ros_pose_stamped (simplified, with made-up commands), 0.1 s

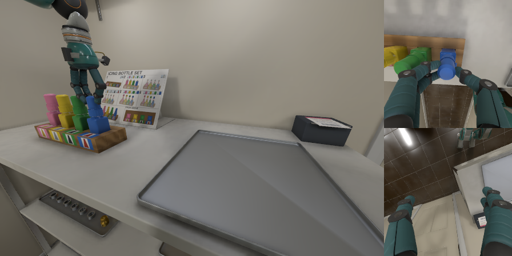R 398 -317 367, 0 0 -100, 0 100 0, 126, tips 0 -75 146, 12 74 147, -12 74 147. L 303 557 156, 0 3 -100, 31 -95 -3, 22, tips 0 19 144, 12 -21 146, -12 -20 146. Base. Head 39 20. Camera 180 58 207, 73 59 -34, 63 -78 0
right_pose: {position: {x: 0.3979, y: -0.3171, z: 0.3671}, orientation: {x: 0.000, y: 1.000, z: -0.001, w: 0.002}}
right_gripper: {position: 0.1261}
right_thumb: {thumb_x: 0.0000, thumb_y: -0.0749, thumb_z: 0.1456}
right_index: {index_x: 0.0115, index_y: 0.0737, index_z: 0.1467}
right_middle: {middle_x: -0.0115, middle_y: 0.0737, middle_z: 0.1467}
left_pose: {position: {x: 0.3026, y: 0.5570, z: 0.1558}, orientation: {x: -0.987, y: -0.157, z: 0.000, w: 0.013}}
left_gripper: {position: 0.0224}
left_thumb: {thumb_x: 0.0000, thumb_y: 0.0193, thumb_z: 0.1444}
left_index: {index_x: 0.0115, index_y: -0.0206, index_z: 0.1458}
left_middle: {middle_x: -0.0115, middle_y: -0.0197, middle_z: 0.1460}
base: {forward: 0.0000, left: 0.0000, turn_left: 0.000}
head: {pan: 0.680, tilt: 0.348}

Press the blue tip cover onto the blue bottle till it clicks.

right_pose: {position: {x: 0.3982, y: -0.3165, z: 0.3674}, orientation: {x: 0.000, y: 1.000, z: -0.001, w: 0.002}}
right_index: {index_x: 0.0115, index_y: 0.0736, index_z: 0.1468}
right_middle: {middle_x: -0.0115, middle_y: 0.0736, middle_z: 0.1468}
left_pose: {position: {x: 0.3026, y: 0.5570, z: 0.1458}, orientation: {x: -0.987, y: -0.159, z: 0.002, w: 0.011}}
left_gripper: {position: 0.0078}
left_thumb: {thumb_x: 0.0000, thumb_y: -0.0089, thumb_z: 0.1301}
left_index: {index_x: 0.0115, index_y: 0.0028, index_z: 0.1365}
left_middle: {middle_x: -0.0115, middle_y: 0.0042, middle_z: 0.1361}
base: {forward: -0.0001, left: 0.0001, turn_left: 0.000}
